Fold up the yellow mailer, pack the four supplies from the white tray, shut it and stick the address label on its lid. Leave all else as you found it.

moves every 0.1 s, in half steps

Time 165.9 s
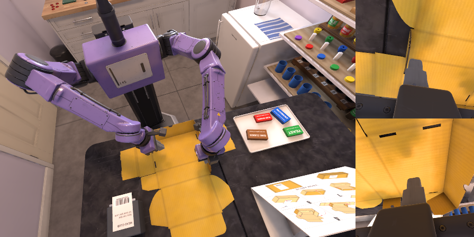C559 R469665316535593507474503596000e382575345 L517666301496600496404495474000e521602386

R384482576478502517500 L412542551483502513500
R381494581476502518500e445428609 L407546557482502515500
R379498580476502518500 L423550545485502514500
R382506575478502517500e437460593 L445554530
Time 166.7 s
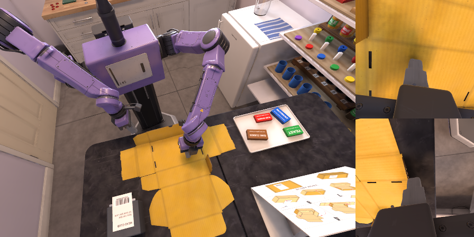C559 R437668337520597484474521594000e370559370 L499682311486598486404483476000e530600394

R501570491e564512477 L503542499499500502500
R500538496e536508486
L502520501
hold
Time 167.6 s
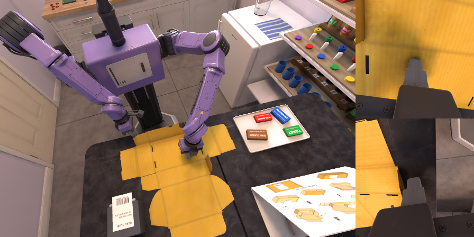C559 R436679336519597484474521594000e378561367 L499686311486598485405482476000e530602394

R506502494
hold
hold
hold
R502502497500500500540
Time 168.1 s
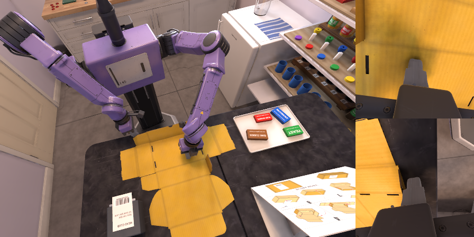C559 R437679336519597484474521594000e379561366 L499686311486598485405482476000e530602394

R502502497500500500540
R502502497500500500540
R502502497500500500523
hold
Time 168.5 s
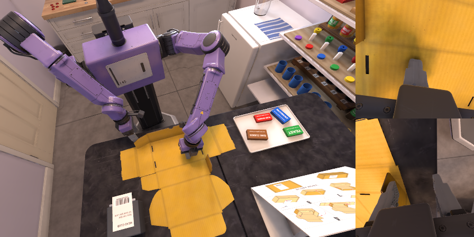C559 R437679336519597484474521594059e379561366 L499686311486598485405482476000e530602394

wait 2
R499502497
R500504496
R506498485e508500502
R518492473e509504496
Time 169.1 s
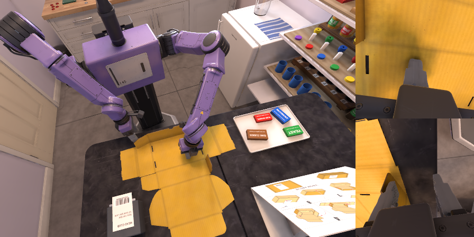C559 R437679335519597484474521594060e379561367 L499686311486598485405482476000e530602394

R534484457
R549484452500500500503
R561486455
R569492466
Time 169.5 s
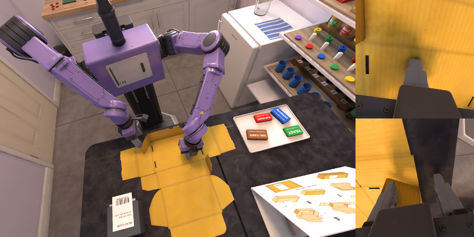C559 R443677328519597484474521594062e382563363 L499686311486598485405482476000e530602394

R573496487
R574500504500502500496
R570502520
R565504527500500500489
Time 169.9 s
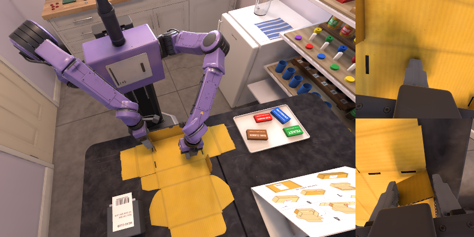C559 R454676327519597484475521594059e390565362 L499686311486598485405482476000e530602394

R554504531
R540506530500500500481
R523504525
R510504515500500500480
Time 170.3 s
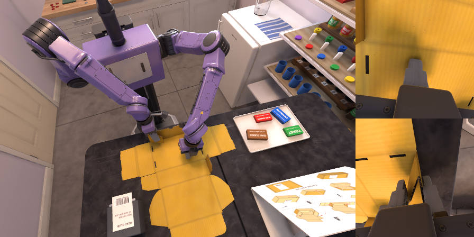C559 R463677333518597483475521594029e397566366 L499686311486598485405482476000e530602394

hold
R502502501500498500494
R503502499502498501494
R503502499502498501494
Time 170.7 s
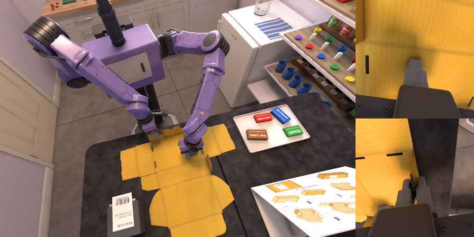C559 R463677334519597483476521595011e397566367 L499686311486598485405482476000e530602394

R500498500
R497492501502496501514
R490476506502496501503
R479458508502498501507
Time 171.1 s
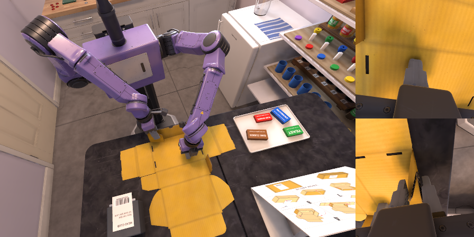C559 R462674335519597484475521594025e395565367 L499686311485598485405482476000e530602394

R468442507
R462434498500496500500e427476510
R461450472499478506500e427492478
R462472446498456511500e435512441
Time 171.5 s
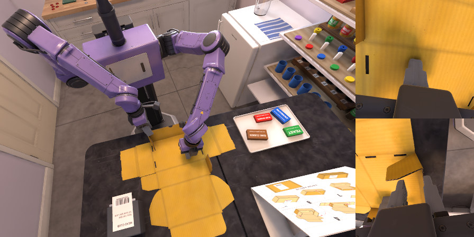C559 R456665335519597484472521593030e384561369 L499686311485598485405482476000e530602394

R464492423498438515500e446528415
R465500417499430518500e450538411
R466502415497428517500e456544416
R468504416497430517500e463548425
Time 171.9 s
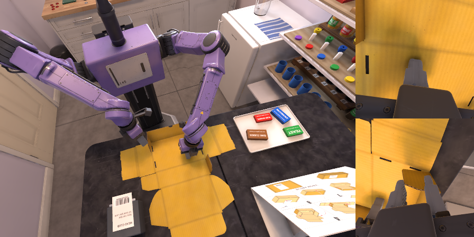C559 R449664320515598490432517571032e375567354 L499686311486598485405482476000e530602394

R470506417497430517500e470548432
R474510418497430517468e479550437
R477518412497428517500e488556437
R482524404498428515500
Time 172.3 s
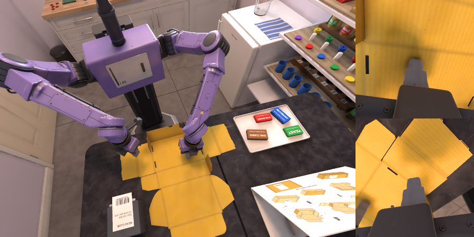C559 R444665308509599494410511541000e370575343 L499686311486598485405482476000e530602394

R488536398502428513500
R494546395503430511500
R500554393503430511500
R504558398503430511500e539588449
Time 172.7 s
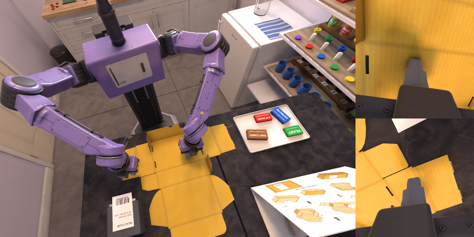C559 R442672291504600498400504500000e372588332 L499686311486598485405482476000e530602394

R505562420502446508500e538580459
R506564446501464505500e528564472
R505564473
R505560487
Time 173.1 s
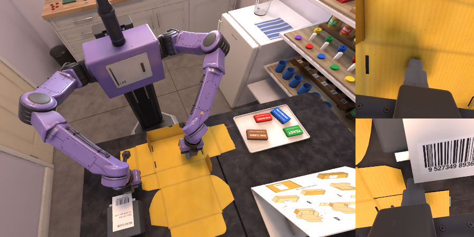C559 R442683280500600501403500474000e378600326 L499686311485598485405482476000e530602394

R503544495
R504526498
hold
R503504499
hold
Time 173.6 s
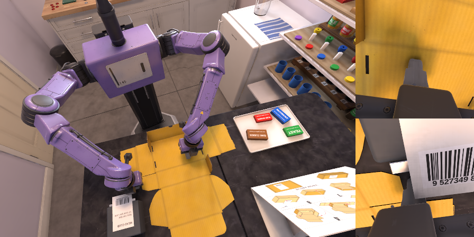C559 R442687280500600500403500474000e379603325 L499686311486598485405482476000e530602394

L500522500
R503502499
R503500499
R509500501
R516500505
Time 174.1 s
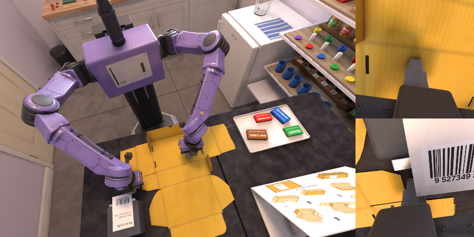C559 R442687280500600500403500474000e379602325 L499686311486598485405482476000e530602394

R520502505 L498524499
R520502505 L497524498
R516502500
R512504500
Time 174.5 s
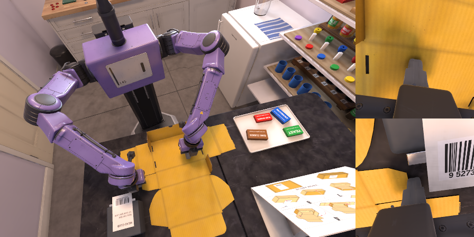C559 R444687281499600500403499474000e381602326 L499686311486598485404483476000e530602393

R512498500502500497500
R512492500501500494500
R513484501501500491500
R515476502500500488500
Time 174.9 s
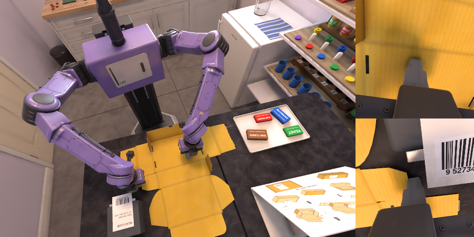C559 R445685281502600500403501475000e380602326 L499686311487598485404483476000e530602393

R520468502497500485500
R526460503496500484500e472482504
R536454505494500483500
R548450509494500483500
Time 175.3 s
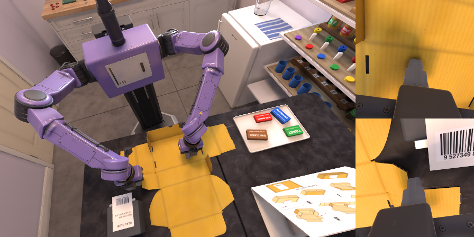C559 R447679282508600497404507475000e376598327 L499686311487598485404483476000e530602393

R562458513494498483500
R573468517493498484500
R579490519494498487500
R579510519494498490500e538508502
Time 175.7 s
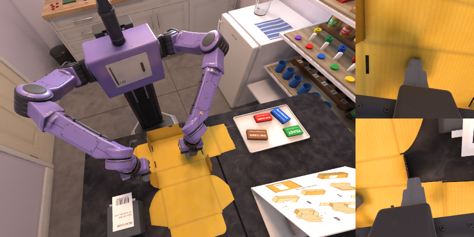C559 R457670284517598492405515474000e378595329 L499686311487598485404483476000e530602393

R576530517498498492500
R567530512500498493500
R557538513504500498500
R549544510506500506500
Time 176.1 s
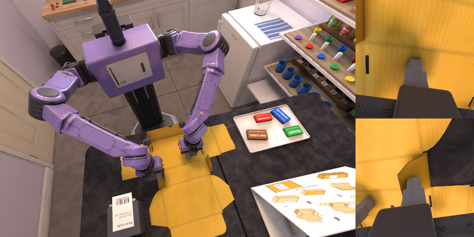C559 R469675287521597492406518473000e386598328 L499686311486598485404483476000e530602393

R537550508506502513500 L498524499
R528552503506502517500 L502524501
R516546500506502517500
R510534499505500515500
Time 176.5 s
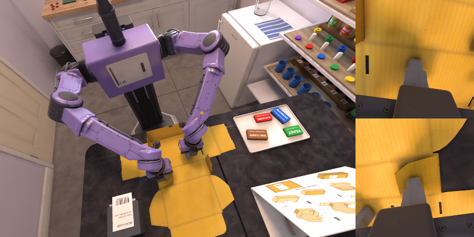C559 R474684289511599496404510474000e397605330 L499686311486598485405482476000e530602393

R505520499
R502508497
R499488495
R492464493501500498500 L500520500
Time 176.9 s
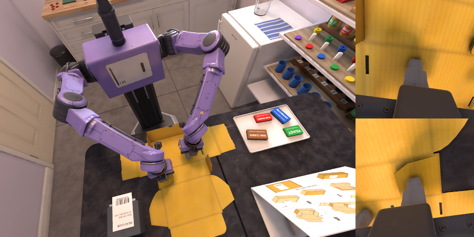C559 R474685289508600497404507474000e400607330 L499686311486598485405482476000e530602393

R481438489e471468497 L500502500
R470426487503500502500e468466500 L500476500
R465420489505500507500e476468502 L500440500e503478515
R463416492503500511530e486468508 L503406499498500499530e501464519
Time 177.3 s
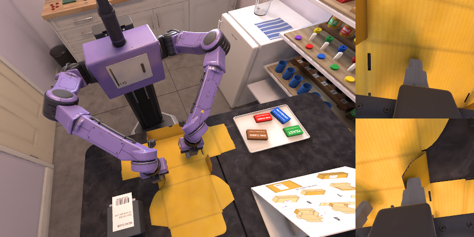C559 R470672287507600499404506474000e395601330 L499681311486598486405482476000e530600395

R463434497500500512500 L513394498501500498500e496464519
R464460502496500511500 L527402490503500495500e488470509
R473488503 L554430476509500489500e479488488
L580464463514500485500
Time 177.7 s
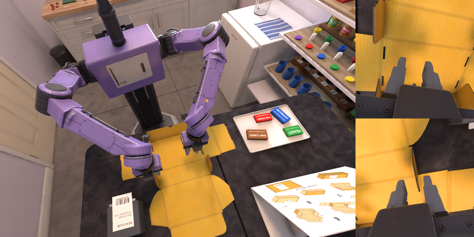C559 R464665287501600497403501474030e393596332 L505665309490599488404487475030e529595397

R495502497499502502500 L600492456517500480500
L602504456517500480500
L575504470512500484500
L539502486
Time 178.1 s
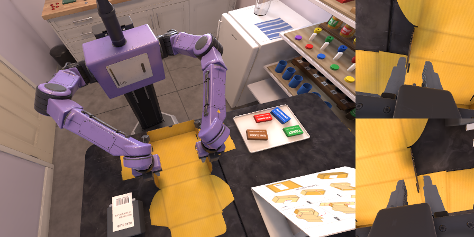C559 R464665287501600497403500475030e392596332 L520665302499600497403499475030e522600388

hold
hold
hold
hold
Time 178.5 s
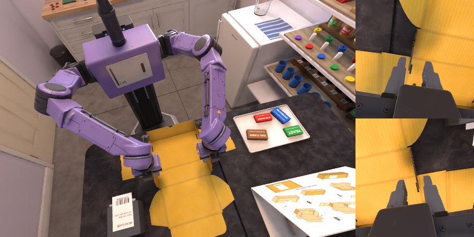C559 R464665287501600497403500475030e392596332 L520665302501600497403500475030e521601387

hold
R499500502
L499498502
hold
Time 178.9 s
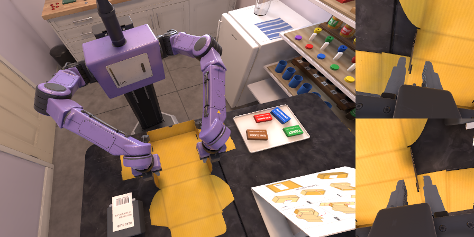C559 R464665287501600497403500475030e392596332 L520665302501600497403500475030e521601387

R499500502 L499498502
hold
hold
R501516498500498500500 L502516501
R501532498 L502534501
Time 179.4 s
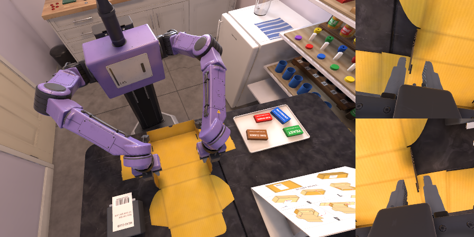C559 R464666287501600497403500475030e392596332 L520666302501600497403500475030e522600387

R501542498 L502542501
R501538498 L501538498
R501532498 L500532500
R500528500 L500528500
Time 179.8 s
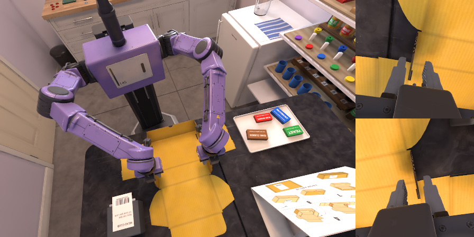C559 R464672287501600497403500474030e393598331 L520673302501600497403500475030e522603386

R500518500
R500510500500500500497 L500508500500498500497
hold
R500500500500500500497 L500502500500500500497
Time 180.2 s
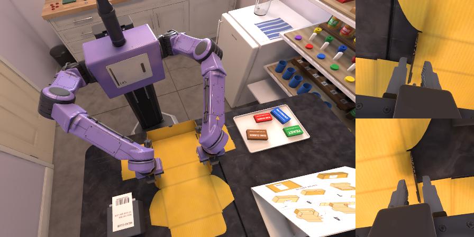C559 R464674287501600497403500474024e393599330 L521674302501600497403500474024e522603386

hold
R500500500500500500497 L500500500500500500497
R500500500
R500500500500500500497 L499500502500500500497
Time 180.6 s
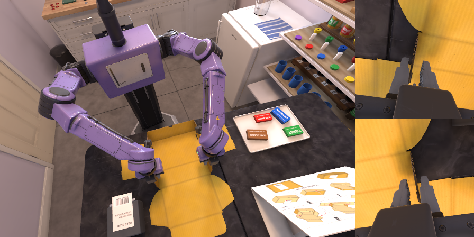C559 R464674287501600497403500474018e394599330 L521674302501600497403500474018e522604386

hold
R499500502500500500497 L499500502500500500497
hold
R500500500500500500497 L500498500500500500497
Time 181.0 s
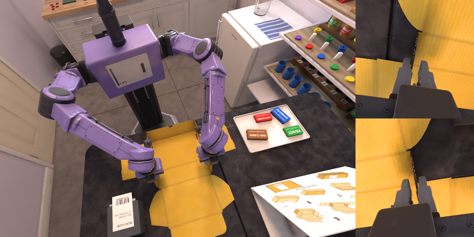C559 R464674287501600497403500474015e393599330 L521674302501600497403500474015e522603386

Le504506500
R500500500500500500497 L500500500500500500497
hold
R500498500500500500497 L500500500500500500497
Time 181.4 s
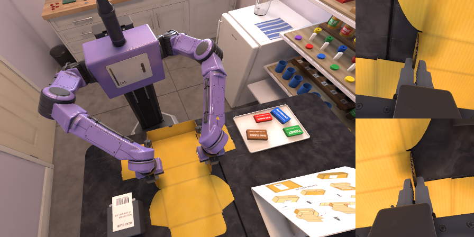C559 R464674287501600497403500474002e394599330 L521674302501600497403500474003e523604386

R500498500
L498500499500500500497
L500500500
R499500502498500499500 L499500502498500499500
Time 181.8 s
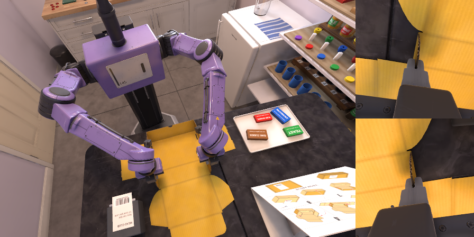C559 R464674287501600497403500474002e394599330 L520674302501600497403500474002e523604386

R499498506486500496500 L499498506486500496508
R497496512473500491500 L497496512472500493500
R494494522459500487500e461434523 L497496521459500487500
R493496528448500486500e467424536 L495498527449500484500
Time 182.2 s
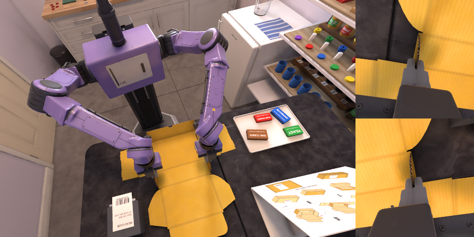C559 R463673289505598480403500475002e390593332 L520673304506598480403501474002e528598393

R491502532440500484500 L492502533443500483500e540442590
R490506533442498485500 L489508535442500485500
R488512537462498489500 L487512539
R487518539486498496500 L487518539487502499500
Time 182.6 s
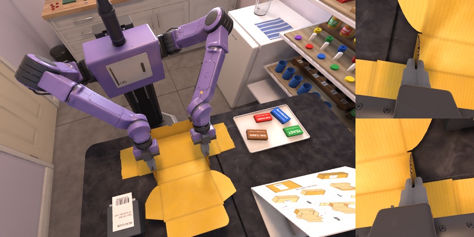C559 R462673295513586451403500474003e389579343 L518673310513586451403500474003e533588407

R488522537503500502500 L489522535505500503500
R490526533511500504500 L490526533511500504500
R491528534513500505500 L490530533514500504500
R491532534515500506500 L491532534514500504500
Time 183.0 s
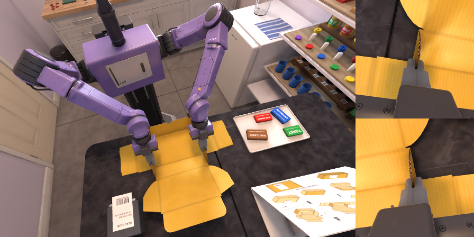C559 R460674300513588454403500474003e389576345 L517674315513587453403500474003e533586410

R491538534516500505500 L491538534516500505500
R493546531516500505500 L493546531518500506500
R496554523516500505500 L496554523519500507508e512522491
R497558512516500505500 L499558513518500506500
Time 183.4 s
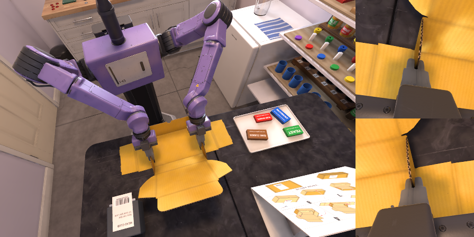C559 R458676307511590457403500475003e389576346 L515676322512590458404501474003e533585412

R502556501516498505500 L503556502
L508550491
hold
hold
